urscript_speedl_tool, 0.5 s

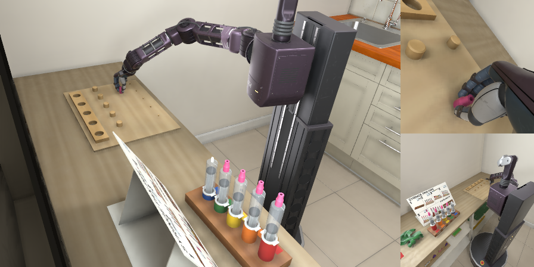R -334 740 1425, 0 100 0, -78 0 63, 10, tips 13 27 104, 20 50 105, 5 50 106, -8 34 53, -18 33 48. Base. Camera 765, 3 56 83, 100 -6 0

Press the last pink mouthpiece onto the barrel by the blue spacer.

speedl(in_tool([0.001, -0.006, -0.031, 0.00, 0.00, -0.02]), a=5)
rq_move(255)
set_thumb([-0.001, 0.006, -0.002])
set_index([0.000, -0.003, -0.002])
set_middle([-0.001, -0.004, -0.001])
set_ring([0.000, 0.000, -0.005])
set_little([-0.001, 0.000, -0.008])
set_base([0.000, 0.000, 0.000])
